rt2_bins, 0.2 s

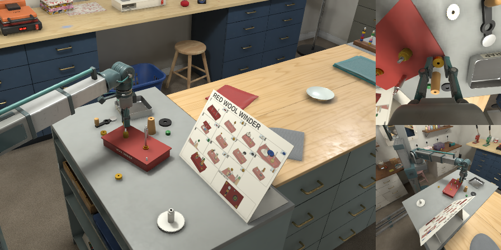R 477 -591 71, 0 0 -100, 99 16 0, 24. Base. Camera -911 -515 986, 80 -20 -56, -22 -98 4

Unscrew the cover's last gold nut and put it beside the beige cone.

0 128 128 130 128 128 128 214 128 128 128
